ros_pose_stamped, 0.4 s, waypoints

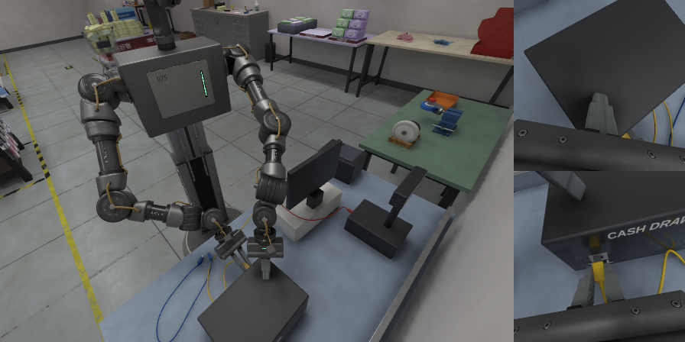R 603 -61 59, 72 17 -68, 23 -97 0, 16. L 696 -32 125, 41 -28 -87, -56 -83 0, 0. Base. Camera 986 -193 871, -65 36 -67, 53 85 -6
right_pose: {position: {x: 0.6033, y: -0.0612, z: 0.0585}, orientation: {x: -0.910, y: -0.108, z: -0.398, w: 0.045}}
right_gripper: {position: 0.0156}
left_pose: {position: {x: 0.6960, y: -0.0316, z: 0.1253}, orientation: {x: 0.923, y: -0.285, z: 0.248, w: 0.075}}
left_gripper: {position: 0.0000}
base: {forward: 0.0000, left: 0.0000, turn_left: 0.000}

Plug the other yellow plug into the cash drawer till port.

right_pose: {position: {x: 0.6102, y: -0.0657, z: 0.0511}, orientation: {x: -0.910, y: -0.105, z: -0.399, w: 0.044}}
right_gripper: {position: 0.0000}
left_pose: {position: {x: 0.6963, y: -0.0314, z: 0.1123}, orientation: {x: 0.925, y: -0.285, z: 0.240, w: 0.075}}
base: {forward: 0.0000, left: 0.0000, turn_left: -0.001}
